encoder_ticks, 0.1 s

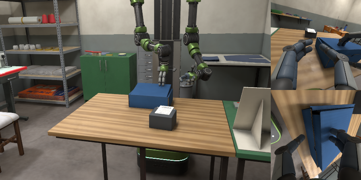R joints -38 7 80 7 -96 41, 465 36 902, 49 -2 -87, 87 -4 49, 67, tips 0 -39 146, 12 45 146, -12 44 146. L joints 27 -11 65 93 -88 -28, 468 182 939, 94 -34 -7, -33 -94 10, 18, tips 0 18 146, 12 -17 147, -12 -16 147. Torso joints 809. Base. Camera 1974 222 1344, -93 -23 -30, -23 97 -2
1620,2129,2963,2126,960,2509,67,0,-39,146,12,45,146,-12,44,146,2355,1928,2791,3101,1050,1727,18,0,18,146,12,-17,147,-12,-16,147,809,0,0,2048

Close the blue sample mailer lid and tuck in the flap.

1622,2137,2913,2134,991,2503,63,0,-39,146,12,41,147,-12,40,147,2355,1928,2791,3101,1050,1727,18,0,18,146,12,-17,147,-12,-17,147,809,0,0,2048
